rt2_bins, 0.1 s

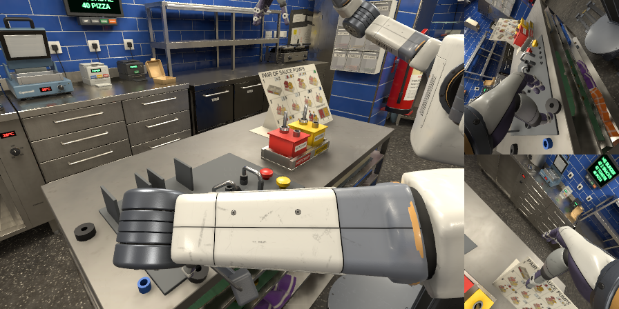R 623 -124 445, 0 0 -100, 100 0 0, 96, tips 15 -12 123, 21 106 124, 4 106 125, -13 107 122, -28 104 102. L 439 551 63, 30 -8 -95, 0 100 -8, 55, tips 15 -12 125, 23 -82 126, 6 -82 125, -10 -40 66, -22 -39 60. Base. Camera 233 792 421, 46 -77 -45, -86 -51 0

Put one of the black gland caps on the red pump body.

0 128 128 128 128 128 128 0 128 128 128 128 128 128 128 128 128 128 128 128 128 128 128 128 128 128 128 128 128 108 128 128 128 128 128 128 128 128 128 128 128 128 128 128 128 128 128 128
